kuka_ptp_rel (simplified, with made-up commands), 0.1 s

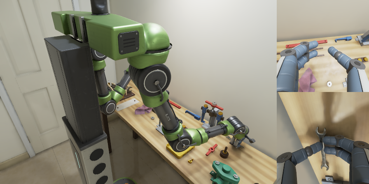R joints 18 18 74 12 -41 165, 666 -390 860, 20 -3 -98, -97 14 -21, 0, tips 0 -9 130, 12 9 131, -12 9 131. L joints 10 -2 133 55 -95 73, 536 167 1112, 75 -16 -64, -21 -98 0, 22, tips 0 20 146, 12 -19 147, -12 -19 146. Torso joints 694. Base. Camera -267 -638 1679, 51 70 -50, 80 -60 -2

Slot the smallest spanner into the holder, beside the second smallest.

R: PTP_REL {A1 0.03, A2 -0.53, A3 3.49, A4 -0.68, A5 -2.50, A6 0.63}
R: GRIP(0.0)
L: GRIP(21.4)
